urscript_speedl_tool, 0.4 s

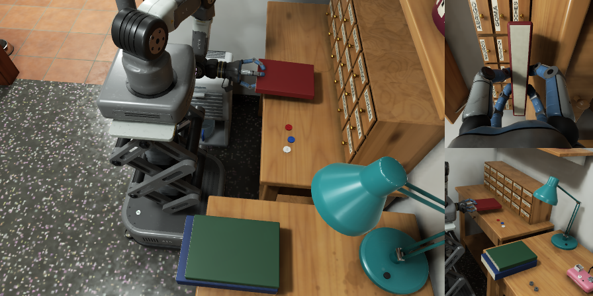R 138 825 860, 99 2 -15, 10 70 70, 31, tips 0 -20 122, 24 0 122, 0 24 121, -21 0 121. Camera 883, 0 83 55, 100 0 0

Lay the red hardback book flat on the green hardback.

speedl(in_tool([0.006, -0.011, 0.008, 0.06, 0.02, 0.00]), a=5)
rq_move(223)
set_thumb([0.000, -0.001, 0.002])
set_index([0.002, -0.005, 0.003])
set_middle([0.000, 0.000, 0.000])
set_ring([0.002, -0.003, -0.001])
